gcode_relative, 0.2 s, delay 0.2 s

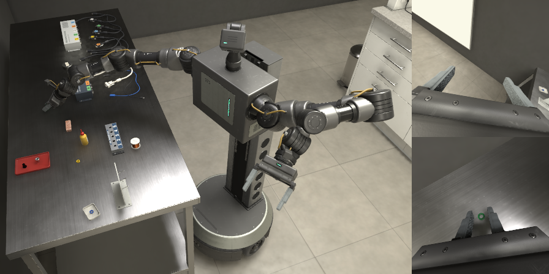R 656 -781 19, 55 -49 -67, -66 -75 0, 32. L 397 516 372, 87 21 -44, 23 -97 -2, 110. Base. Camera 962 913 1291, -46 -54 -70, -77 64 1

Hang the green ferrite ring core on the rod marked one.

G4 P0
